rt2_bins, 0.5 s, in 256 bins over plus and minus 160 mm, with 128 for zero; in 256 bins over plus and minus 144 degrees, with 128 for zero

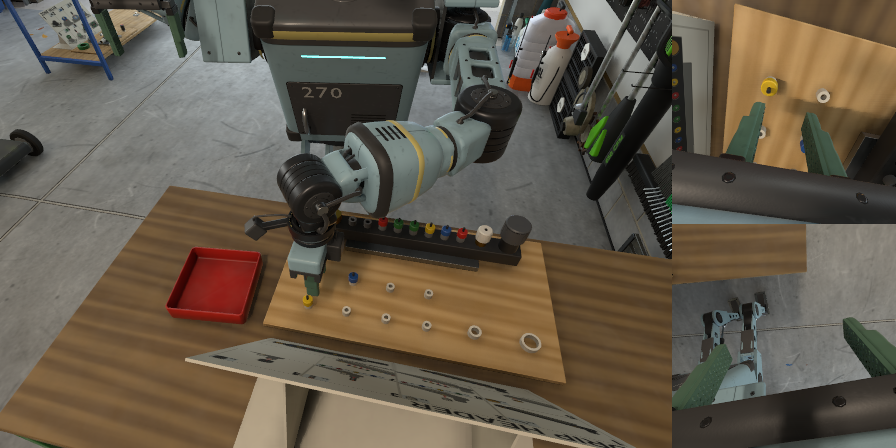R 253 -350 324, 0 0 -100, 0 -100 0, 110. L 568 -22 78, -1 0 -100, -99 14 1, 38. Base. Camera 942 42 629, -67 -5 -74, -7 100 -1

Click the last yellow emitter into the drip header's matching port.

0 128 128 128 128 128 128 0 140 118 117 128 128 128 168 128 128 128
